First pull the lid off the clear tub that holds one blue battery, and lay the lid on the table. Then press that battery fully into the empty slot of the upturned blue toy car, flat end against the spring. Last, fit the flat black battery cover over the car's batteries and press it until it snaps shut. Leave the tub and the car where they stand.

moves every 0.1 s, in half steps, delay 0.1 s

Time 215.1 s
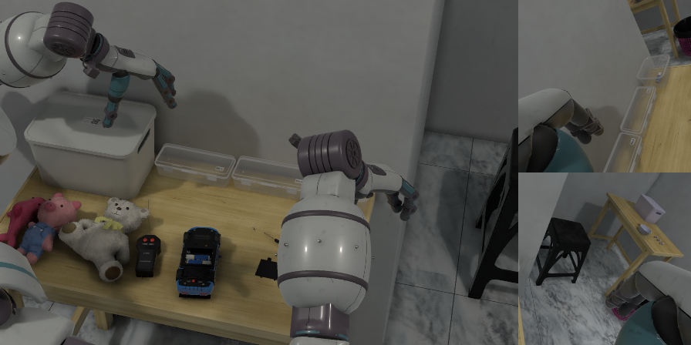C541 R553777537500600501587499550119t521486652i530630654m506630655e512770419 L439775617499600500413499451119t522514652i530370654m506370654e333783650

hold
Le489484505
R500500500 Le476460510
L500498500e466442513
Le465438512
Le464440509
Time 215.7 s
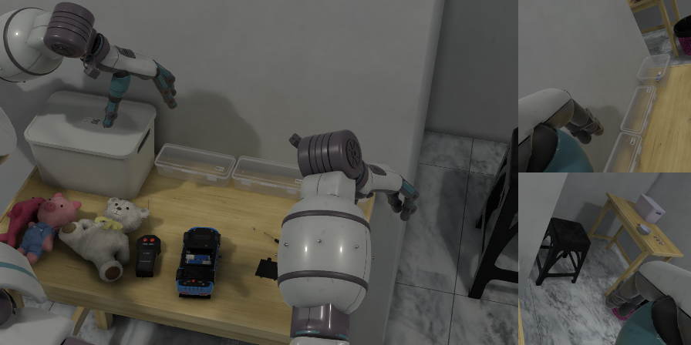C541 R553777537500600501587499550119t521486652i530630654m506630655e512770419 L440775617499600500413499451119t522514652i530370654m506370654e329776652

Le468444507
Le472448505
L500500500e475452505
Le476454503
Le479460502
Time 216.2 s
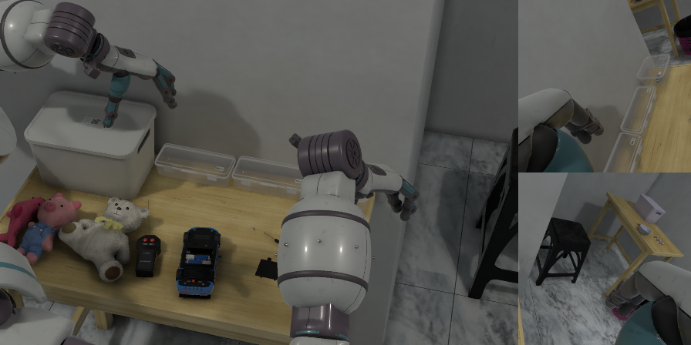C541 R553777537500600500587500550119t521486652i530630654m506630655e512770419 L440775617499600500413499450119t522514652i530370654m506370654e322762654

Le483458500
Le483464500
Le486468500
Le486470500
Le488470499
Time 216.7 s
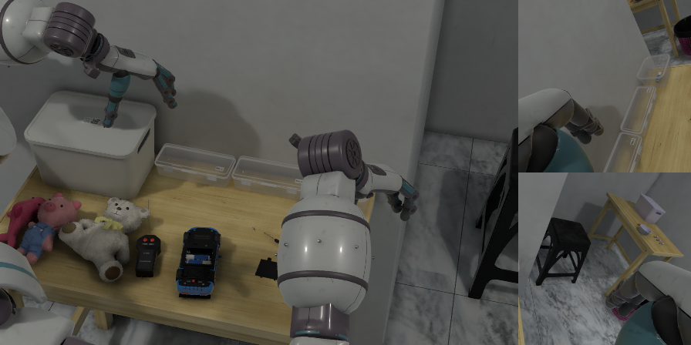C541 R553777537500600500587500550119t521486652i530630654m506630655e512770419 L439775617499600500413499450119t522514652i530370654m506370654e318753654

Le488474499
Le491476499
Le491476499
Le491478499
hold
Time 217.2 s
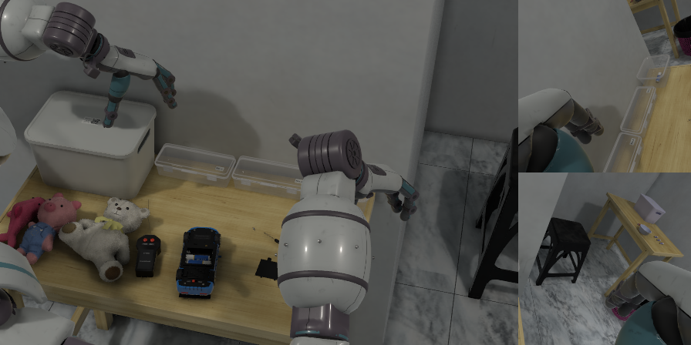C541 R553777537500600501587499550119t521486652i530630654m506630655e512770419 L440775616499600499413499450119t522514652i530370654m506370654e316745654

hold
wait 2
Lt500503499i500495498m500498499
Lt498513494i500490495m500490495
Lt498522488i500477485m500480487
Lt501525483i500475482m500477484
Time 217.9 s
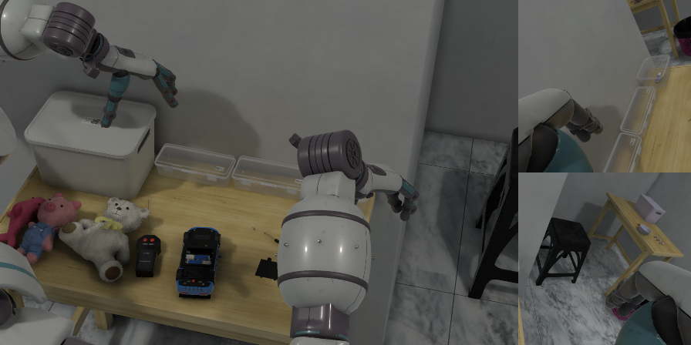C541 R553777537500600501587500550119t521486652i530630654m506630655e512770419 L439775617499600499413499450119t520526647i530361650m506360649e315745654

Lt499518485i500480481m500480483
Lt498510490m500489489
Lt498504494i500495494m500494493
Lt501502497
R500502500502500501500 L504500501502502501500t502499500i500501502m500501502
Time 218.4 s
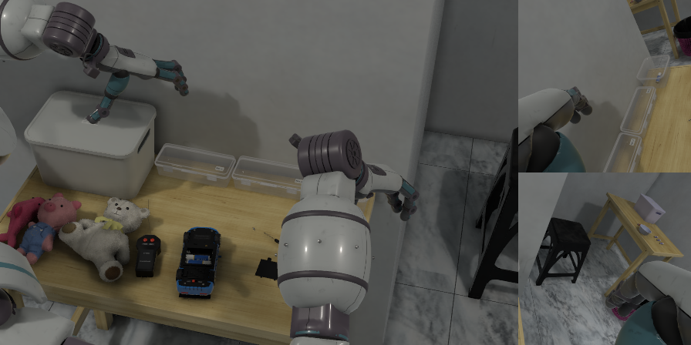C541 R553777537500600501587500550119t521486652i530630654m506630655e512770419 L439775617499600499413499450119t519544631i530341631m506340632e315745654

R501508506506504512500 L524506497503506499500t502495504i500505505m500506506
R501518513512510528500 L552514492503512499500t501492508i500509508m500509509
R502528521518516544500 L578522489504516501500t501489509i500511509m500511509e579514516
R505538528523522558500 L594526487506520502500t500489509i500505505m500505505
R504544529523530565500 L600526486507520500500t500497503i500505504m500505504
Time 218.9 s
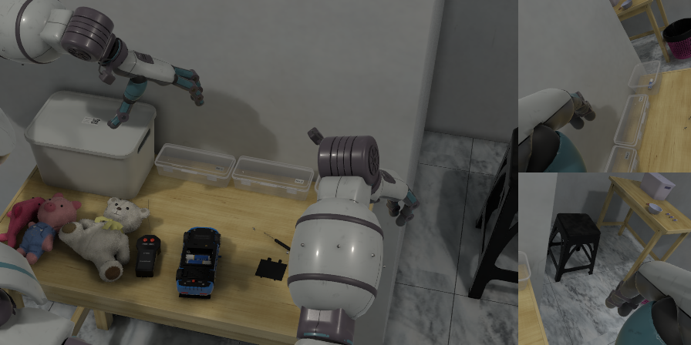C541 R552781541478597511589515544119t521486652i530630654m506630655e512773421 L451778615499600502409500458119t521535639i530350640m506350641e325747656

R501544530522536566500 L601526484507522500500t500500501i500504504m500504503
R497542529515538566500 L600524486506522499500t500501499i500504503
R497542529511540566500 L600524486507522497500t500499500e593518496
R497542529506542565500 L600526486507520497500t500498500e587516494
R496544527502544564500 L598526485508522498500t500501500i500501500e587516490
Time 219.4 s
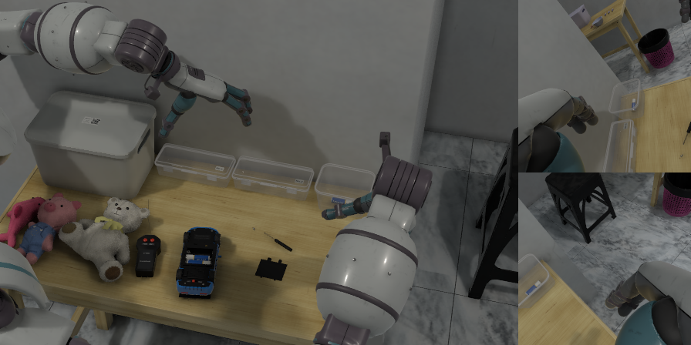C541 R550791550436566539576562521119t521486652i530630654m506630654e510783430 L477784612499600508403501477119t521531641i530355644m506355645e351752657

R495542525498546562500 L599526483507522500500t500499501i501500500e587518487
R490542525496546563500 L600526486506522499500t500499501i500499500e583514485
R490540525493548563500 L600526486507522497500i500499500
R490538525488548562500 L600526486507522497500t500499500
R489536524485548560500 L600524486507520497500
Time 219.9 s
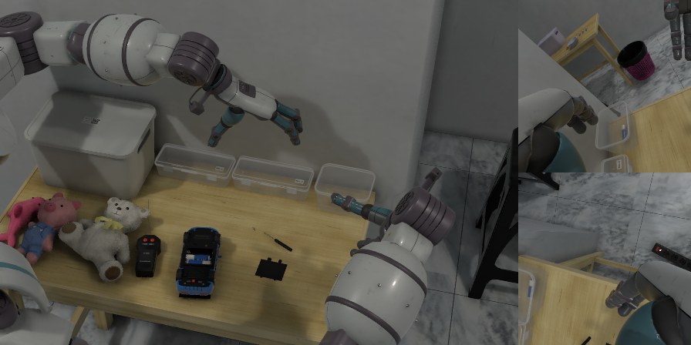C541 R548801558433525569527596492119t521486652i530630654m506630654e506795438 L505792608501599514400501498119t521530643i530355644m506355645e378757653

R486536524483548559500 L600526486506520499500
R486534524482548558500e478540514 L598526485507522497500e578508469
R487532525482548558500 L598528485508522498500e577506466
R486532524479548558500 L597526489508522498500e577506463
R483532525479548558500 L598530492506522499500e576510460
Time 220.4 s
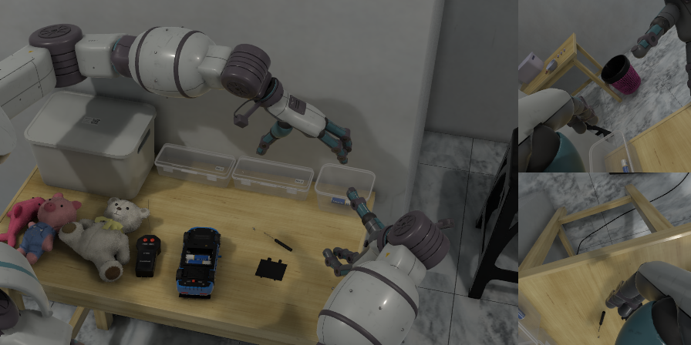C541 R545809566460509591468592477119t521486652i530630654m506630654e501805441 L531798605503598519401500517119t521529642i530355644m506355645e400759644

R485528526477548557500 L591538505504518498500e565514462
R485528526477548557500 L583550521505516496500e554518464
R485524526477548557500 L563554536504510498500
R483526527475548558500 L541554543502506497500
R483524527475548558500 L523546540
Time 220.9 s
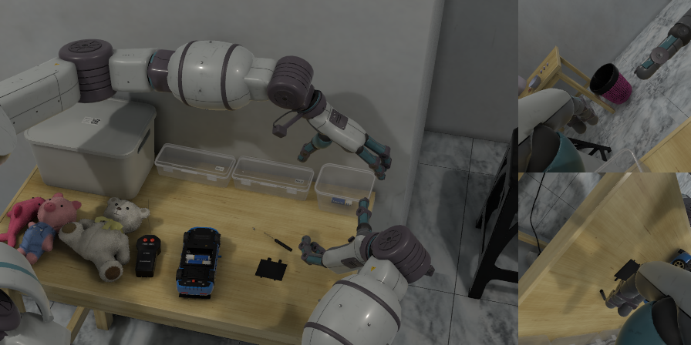C541 R543816573496518598419557486119t521486652i530630654m506630654e495813441 L550810610506597522404499529119t521529642i530355644m506355645e413763635

R484524530476548556500 L512534532
R487524530477548557500 L506516519501500498500
R490524529477548557500
R495530543479544551500
R501538562482538544500
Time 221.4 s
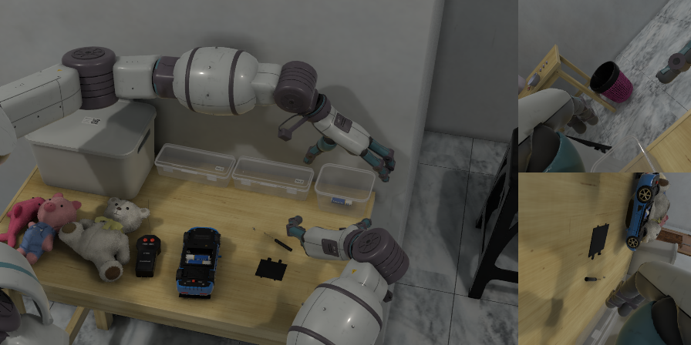C541 R541823580520541589402514515119t521486652i530630654m506630654e492817442 L551815615507597522404500529119t521529642i530355644m506355645e413766635

R509544572491524528500 L499502502
R518542569
R517534553499502502500
R513524538
R507512522
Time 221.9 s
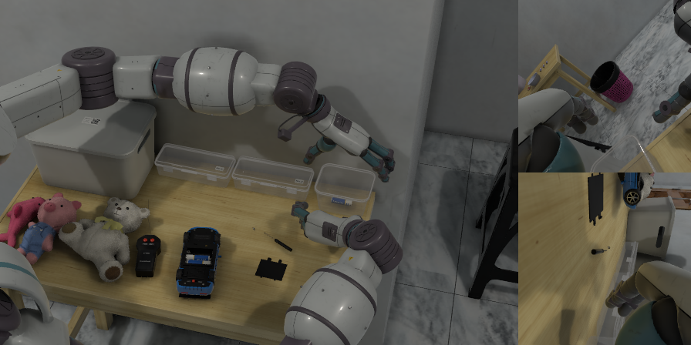C541 R544834596524550583404499529119t521486652i530630654m506630654e491818458 L551815615507597522404500529119t521529642i530355644m506355645e413766635

hold
R500500500
L501500498
hold
L500500500
R503500509 L499506502
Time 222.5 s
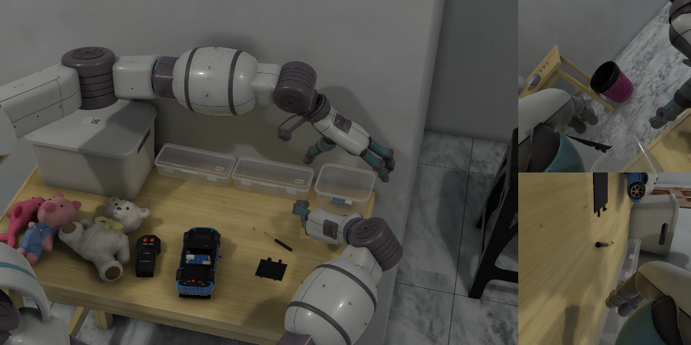C541 R545834597525550583404500529119t521486652i530630654m506630654e491817459 L551815615507597522404500529119t521529642i530355644m506355645e413766635

R508500527 L499520502499500497500
R512502542 L499532502499500494500
R516508550 L498538503497500493500
R516510547 L499536502
R512510540 L499538502499500497500e492516502
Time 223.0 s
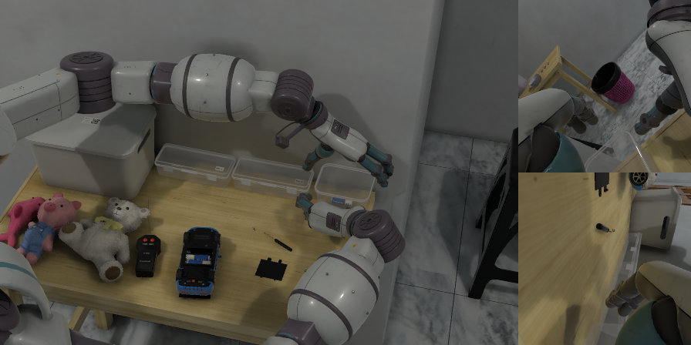C541 R547835604524550583404500528119t521486652i530630654m506630654e492815467 L551820615509597521404503529119t521529642i530355644m506355645e411769635

R508508527 L500534500499500497500t500497502i500504503m500503502e494512501
L499530502t500495503i500503501m500501500
R502498504 L500524500t500490504i500508503m500503501
Lt500499501i500502502m500502502
Lt500498501i500500501m500499500
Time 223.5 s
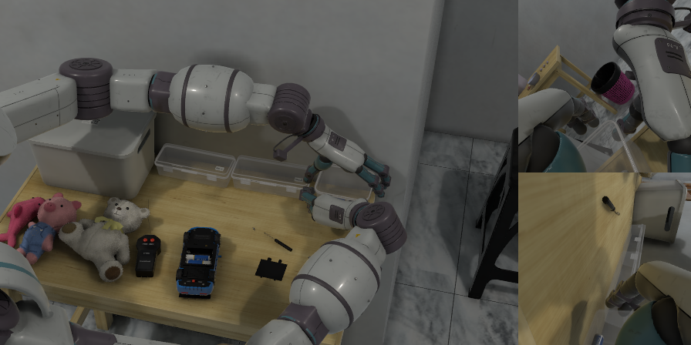C541 R549836611525550583404500529119t521486652i530630654m506630654e493812474 L551829615511597521404505529119t521524645i530359646m506357646e410773635

L500502500t501490504i500506502m500503501
R500502500t500503501i500497501m500497500 Lt501483506i500512504m500507502
Rt500506501i500494501m500493500 Lt501474507i500517505m500510503
Rt500509501i500491501m500491500 Lt501475506i500513504m500508502
Rt500508501i500490500m500491500 Lt501478504i500511503m500506501
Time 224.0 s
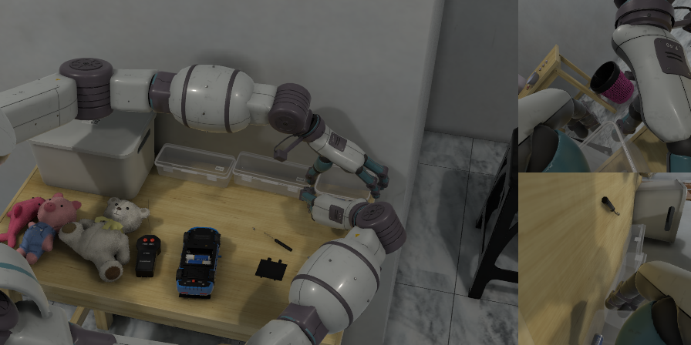C541 R549836610525550583404500529117t522489653i530626655m506626655e493812474 L551828615510597521404504529119t520516649i530370651m506364649e410773635

Rt500500501i500490500m500490500 Li499512503m500504501
Rt500507502i500500501m500499500 Lt502480504i499514504m500504502
Rt500523503i500495501m500497500 Lt502480504i499516504m500505502
Rt500538503i499488502m500495500 Lt501479504m500506502
Rt500538502i499481502m500489500 Lt501477504i499516504
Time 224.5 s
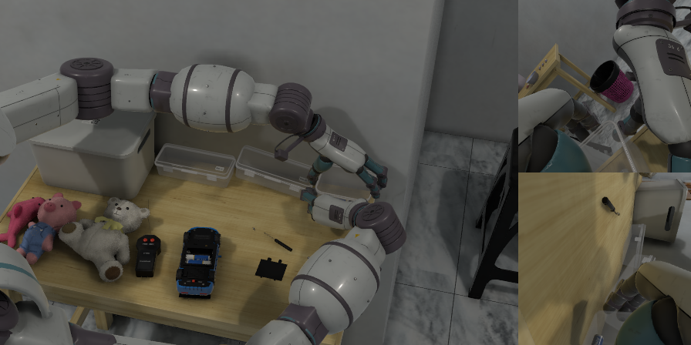C541 R549836610525550583404500529110t522490653i530619655m506622654e493812474 L551828615510597521404503529119t520513650i530370651m506368650e411773635

Rt500534501i499480502m500487500 Lt502475504
R499506502m500486500
R499520502
R499528502
hold
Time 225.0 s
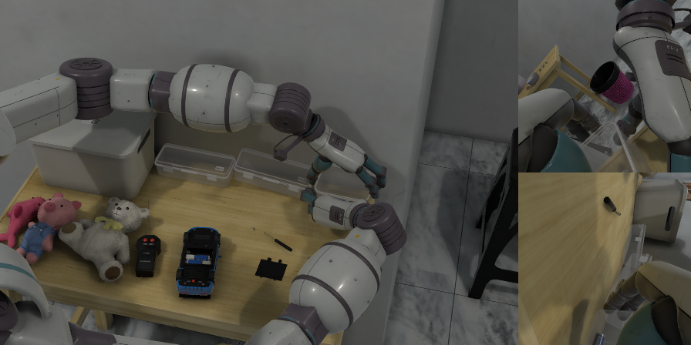C541 R549837610525550583404500529106t520495653i529620655m505623654e492812474 L551828615510597521404504529119t520514650i530370652m506369651e410773635

hold
Rt504534502m502488501
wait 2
L503508502499500502500
L503506502501500503500
L504504501501500506500
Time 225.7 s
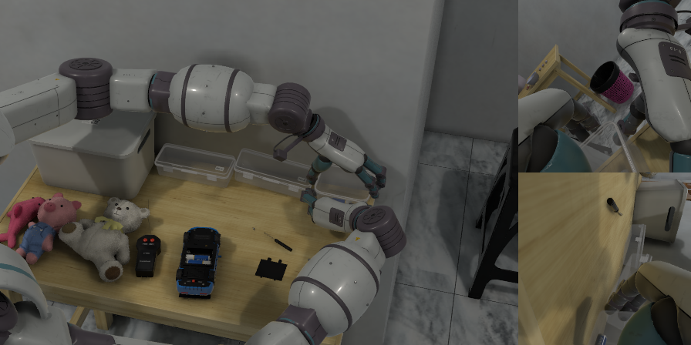C541 R549837610525549583404499529106t517495653i528619655m504623654e492813474 L551828615510597521404503529119t520514650i530370652m505369651e411773634

L504502501503498507500
R499520504 L504500501502498508500i499517504m501505501
L503498499502500508500
L504494501502500511500
L504492501504498512500
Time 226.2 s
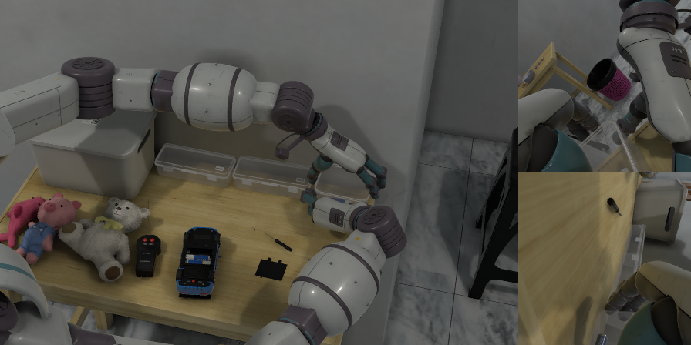C541 R549838610524549583404499529106t517495653i528619655m504623654e492813474 L551828615507597522404501530119t521513650i530369651m506369651e412772634

L504490498504498512500
L503492499503498509500
hold
Rt509532502m501487500
hold
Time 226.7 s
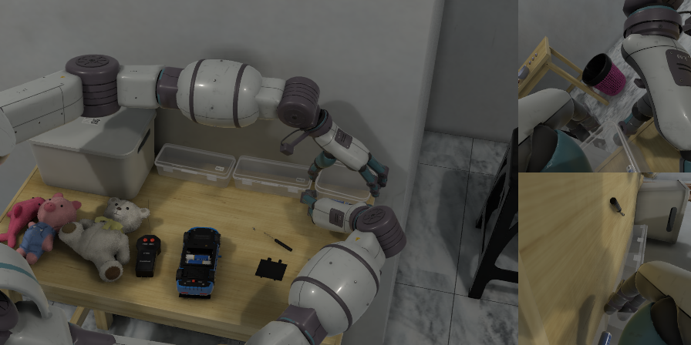C541 R549838610525550583404500529104t514496653i529619655m505623655e492813474 L551825615502597524404495529119t521513650i529369652m506368651e415769633

Rt510532502
hold
hold
L502506501
Rt511532502 Lt500476503i500518504
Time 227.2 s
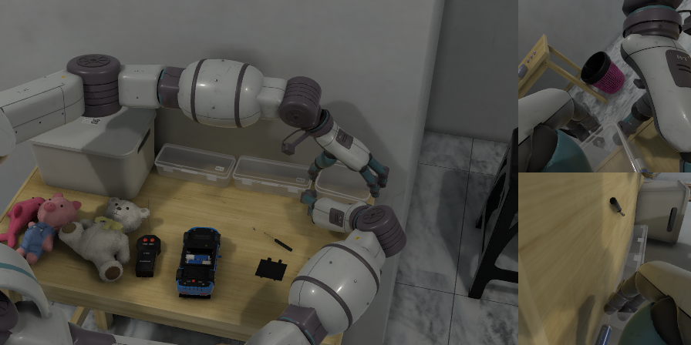C541 R549838610525550583404500528104t515496653i528619655m505623655e492812474 L551826615501597524404494529119t521513650i529369652m506368651e415769632

hold
hold
R499508502t506518502i500490501m500493500 L501498503t500480504i499515504
R499502502t500502500i500499500m500499500 L502492501t500484503i499512503m500503501
Rt499500500i500501500m500501500 L502488501t500488503i499510503m500502501
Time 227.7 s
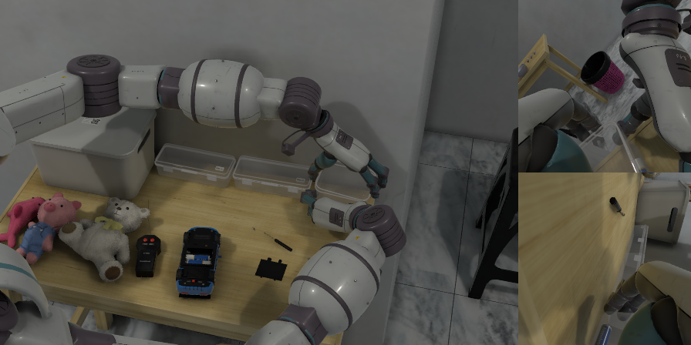C541 R549838610525550583404500528105t516496653i529619655m505623655e492812474 L551826615501597524404494529119t521513650i530369652m506368651e415769632

Rt499500500 L501486498t500490502i499508502m500501500
Rt500500501i500501500m500501500 L500482500t500492502i499507502
R500500500i500501500m500501500 L498480499498500496500t500493501m500500501
R497498491t501497500i500504500m500505500 L497482498497500493500t500494501
R493494478t504493499i501505500m501506500e494514477 L497484498497500493500t500495501
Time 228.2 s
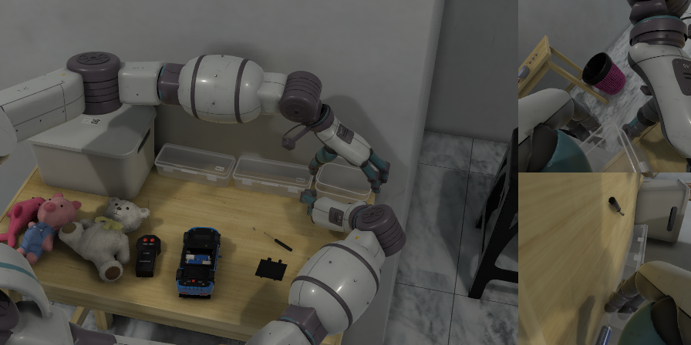C541 R549838610525550583404500529110t515493653i528621655m505625655e492813473 L551821615502597523404496529119t520513650i530368651m506367652e414768633

R487488452t505493499i501507499 L498480496499500494500t500496501m500501500
R478482429 L497478493497500493500i500508502
R477478404t503499500 L494476488498500492500t500495502i500509503m500502500e484494513
R480472391 L491476482498500492500e484492513
R504464386 L488478472497500493500
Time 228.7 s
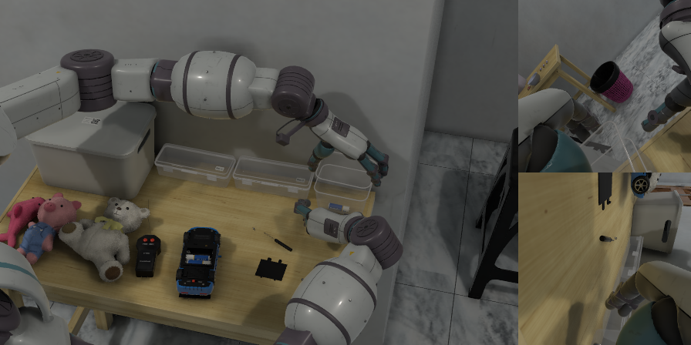C541 R545834594526550582404500529119t520486652i529628654m506630655e491819453 L550816613509597522404502529119t520515650i530369652m506368652e411766636

R530458390 L483488461t501492502i500506502m500502501
R555456399t501500500 L480494455t501491502i500507502
R569456407 L481496450500500500500
R576452411e524466468 L481498450t500494502i499509503m500503501
R576452411 L481500450
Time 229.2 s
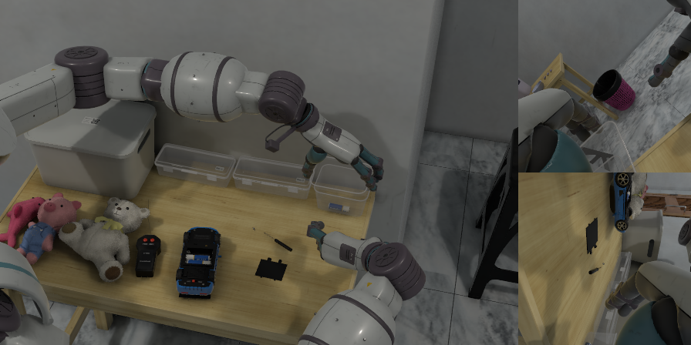C541 R553825569525550583404500529119t521486652i529628654m506630655e494815438 L546813603511597521404505529119t521513651i530368652m506367652e408767637

R575454413 L478506451
R572456416 L479514449e498506499
R563462427 L482530456e499512497
R552468439 L485544463e499520494
R541476455 L489558473e497530493
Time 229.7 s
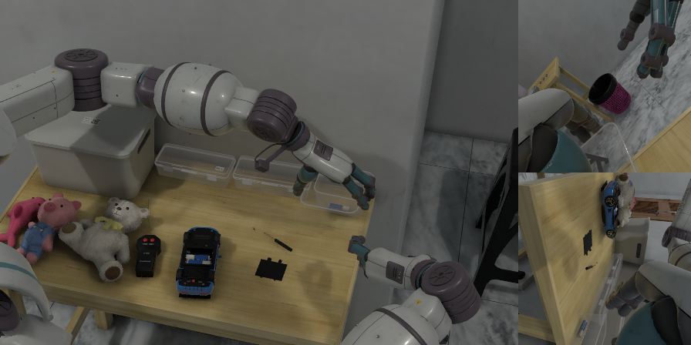C541 R573812546524550583404500528119t521486652i529628654m506630655e501804430 L541817590511597521404505529119t521517650i530370653m506369653e408771637

R529482469 L495562482t500490502i500506502m500501500e496532492
R514492483 L497566491e496534492
L497564493t499490503i500508503m500502501e496532492
L499556494e496526492
L501542496
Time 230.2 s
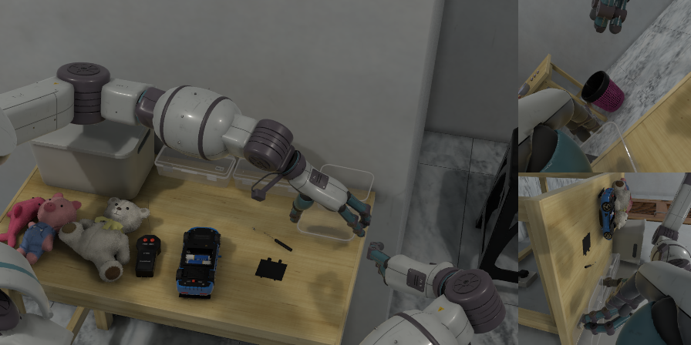C541 R578809540525550583404500529119t521486652i529628654m506630655e502801429 L539833586511597521404504529119t520515651i530368653m506368653e407779635

R500500500 L499522497
hold
hold
hold
Lt501490502i499508502
hold
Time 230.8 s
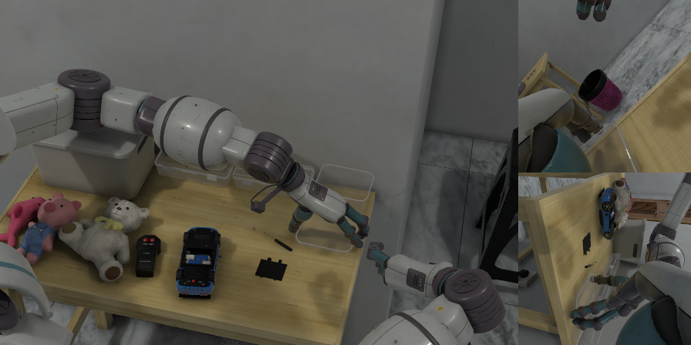C541 R578809540525550583404500529119t521486652i529628654m506630655e502801430 L539837586511597521404505529119t520517651i530369653m506369654e407780634

L500498500
hold
L500498500
Li499510503m500505501
hold
hold
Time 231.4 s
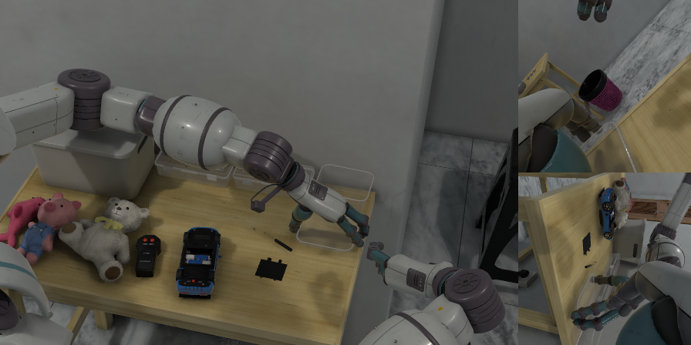C541 R578809540525550583404500529119t521486652i529628654m506630655e502801429 L539837586511597521404505529119t521514651i530368652m506368653e407780634

hold
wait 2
L501504498
L501508498
L500510500
L499510502
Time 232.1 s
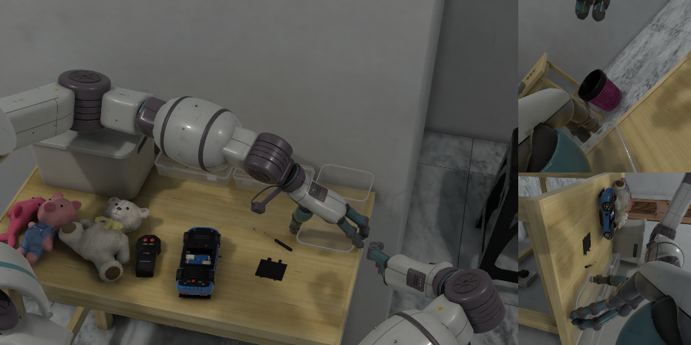C541 R578809540525550583404500529119t521486652i529628654m506630655e502801429 L539838585511597520404505529119t521514651i529368652m506368654e407780634

L499510502
L500510500
L500510500
L500512500
L500512500
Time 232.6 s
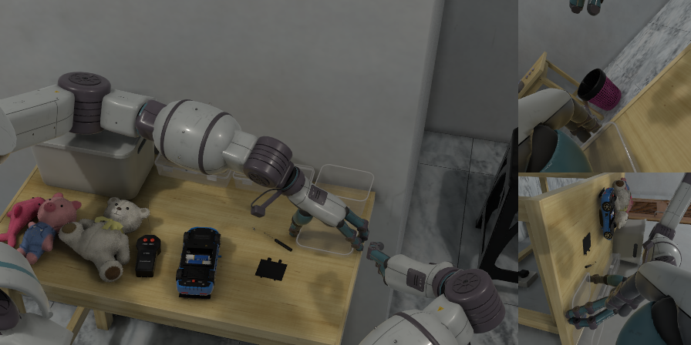C541 R578809540525550583404500529119t521486652i529628654m506630655e502801429 L539840586511597521404505529119t521514651i529368652m506368654e407782634

L500500500
hold
hold
hold
hold
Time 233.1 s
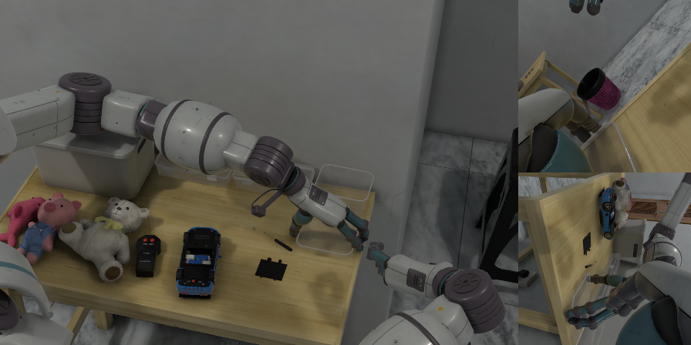C541 R578809540525550583404500529119t521486652i529628654m506630655e502801429 L539840586510597521404504529119t521514651i529368652m506368654e407782633

Lt499493502i500511504
L500500500
hold
Li500508502m500502500
hold
